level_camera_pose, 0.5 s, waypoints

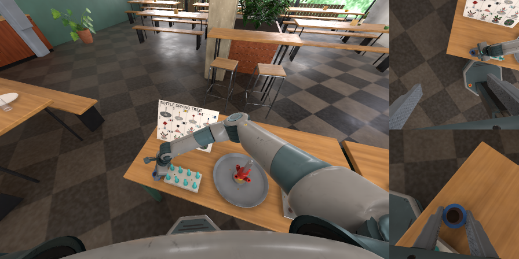R -230 775 289, -39 91 -9, -22 1 98, 41. L -383 98 289, 0 100 0, 100 0 7, 128. Base. Camera 821, 0 77 64, 100 0 0
R443694322461591491478501598041 L404524322500600500600500507128 B500500500

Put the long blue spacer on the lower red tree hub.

R443678322461591491478501598028
